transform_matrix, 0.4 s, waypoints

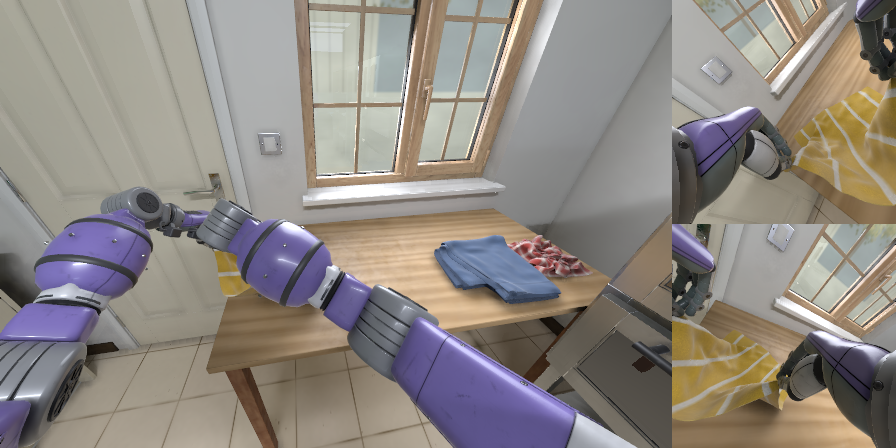R 601 79 1020, 12 -3 -99, 91 -40 12, 0, tips 16 50 120, 20 58 126, 5 54 124, -13 50 122. L 696 244 1015, 16 -2 -99, -84 53 -14, 0, tips 15 -44 122, 20 -59 125, 4 -55 124, -12 -52 121. Base. Head -9 31. Camera 148 -13 1390, 85 -13 -52, -15 -99 0
right matrix: 0.404 0.906 0.125 0.601 0.914 -0.404 -0.026 0.079 0.027 0.125 -0.992 1.020; gripper: 0.000; thumb: 0.016 0.050 0.120; index: 0.020 0.058 0.126; middle: 0.005 0.054 0.124; ring: -0.013 0.050 0.122
left matrix: -0.522 -0.839 0.157 0.696 -0.850 0.526 -0.016 0.244 -0.069 -0.142 -0.987 1.015; gripper: 0.000; thumb: 0.015 -0.044 0.122; index: 0.020 -0.059 0.125; middle: 0.004 -0.055 0.124; ring: -0.012 -0.052 0.121
base: 0.000 0.000 0.000
head: -0.149 0.549

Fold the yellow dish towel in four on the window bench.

right matrix: 0.403 0.907 0.121 0.604 0.915 -0.404 -0.023 0.079 0.028 0.120 -0.992 1.017; thumb: 0.018 0.066 0.112; index: 0.020 0.039 0.118; middle: 0.005 0.048 0.121; ring: -0.013 0.051 0.122
left matrix: -0.519 -0.839 0.164 0.700 -0.851 0.525 -0.013 0.244 -0.076 -0.146 -0.986 1.011; thumb: 0.019 -0.066 0.111; index: 0.020 -0.042 0.118; middle: 0.004 -0.049 0.121; ring: -0.012 -0.053 0.121
base: -0.007 -0.002 0.015
